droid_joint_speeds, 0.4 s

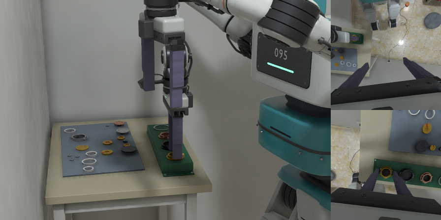R joints -41 133 29 138 -82 54 87, 304 -236 853, 0 0 -100, -27 -96 0, 53. L joints 117 6 -88 73 -65 102 -109, 441 -16 1088, 0 0 -100, 0 100 0, 128. Torso joints 308. Base. Camera 902 1015 1414, -39 -87 -31, -91 42 -1

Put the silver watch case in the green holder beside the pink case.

[0.21, -0.32, -0.16, -0.19, 0.12, 0.23, -0.80, 0.53, 0.00, 0.00, 0.00, 0.00, 0.00, 0.00, 0.00, 0.00, 0.000, 0.000, 0.000, 0.000]
